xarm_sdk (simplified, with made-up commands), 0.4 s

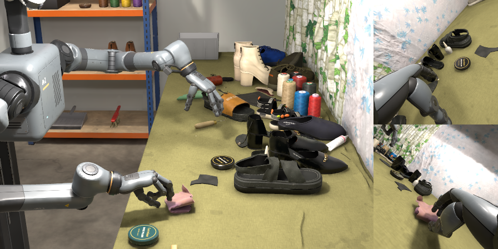R 495 -264 782, 57 14 -81, 78 21 59, 23, tips 17 28 123, 25 68 124, 6 67 124, -13 40 67. L 595 204 877, -1 0 -100, -94 34 1, 96, tips 17 13 122, 29 -106 123, 6 -107 125, -13 -40 66. Camera 658 -1593 1538, -6 93 -37, 100 6 -2
right.set_servo_cartesian([494.7, -264.3, 782.1, 144.0, 0.4, 104.7])
right.set_gripper_position(203)
right.move_thumb(16.9, 27.8, 123.1)
right.move_index(25.4, 67.7, 124.4)
right.move_middle(5.6, 66.8, 124.2)
right.move_ring(-13.1, 39.8, 66.6)
left.set_servo_cartesian([594.9, 204.0, 877.0, 179.6, 0.0, -110.1])
left.set_gripper_position(850)
left.move_thumb(17.0, 13.0, 121.8)
left.move_index(29.1, -106.2, 123.4)
left.move_middle(5.6, -106.8, 124.7)
left.move_ring(-13.1, -40.1, 66.4)

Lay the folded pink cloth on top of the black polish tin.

right.set_servo_cartesian([496.0, -260.5, 811.7, 164.3, 0.4, 105.3])
right.set_gripper_position(209)
right.move_thumb(16.9, 26.1, 123.3)
right.move_index(25.5, 67.0, 124.4)
right.move_middle(5.6, 66.6, 124.3)
right.move_ring(-13.1, 39.9, 67.2)
left.set_servo_cartesian([595.7, 204.3, 876.2, 179.5, 0.0, -110.1])
left.move_thumb(17.3, 13.2, 121.6)
left.move_index(28.8, -105.6, 123.1)
left.move_middle(5.6, -106.7, 124.6)
left.move_ring(-13.3, -40.1, 66.5)
